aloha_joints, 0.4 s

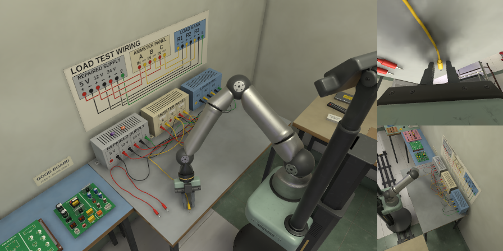R joints 4 51 50 116 -14 35 -93, 325 336 817, -39 32 -87, -63 -77 0, 26. Torso joints 489. Base. Camera -112 799 1868, 51 -54 -67, -73 -68 -1
[0.069, 0.896, 0.873, 2.021, -0.238, 0.614, -1.627, 0.23, 0.489, 0.000, 0.000, 0.000]

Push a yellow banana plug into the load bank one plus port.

[0.067, 0.896, 0.871, 2.022, -0.240, 0.612, -1.626, 0.00, 0.489, 0.000, 0.000, 0.000]
